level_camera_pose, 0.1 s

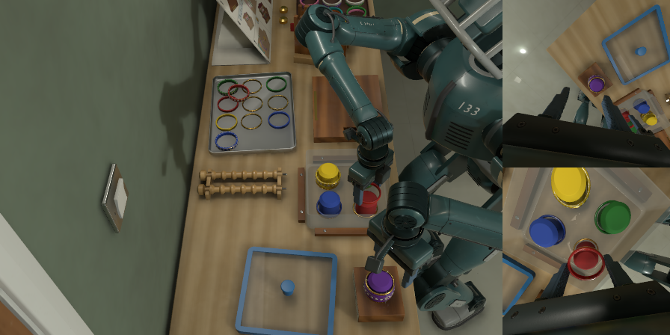R 192 1128 815, 0 100 0, 72 0 69, 64. L 188 962 514, 1 100 0, -59 0 81, 60. Base. Camera 1209, -7 78 63, 100 8 0
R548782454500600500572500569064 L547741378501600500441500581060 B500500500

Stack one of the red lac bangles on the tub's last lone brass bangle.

R548785454500600500572500569059
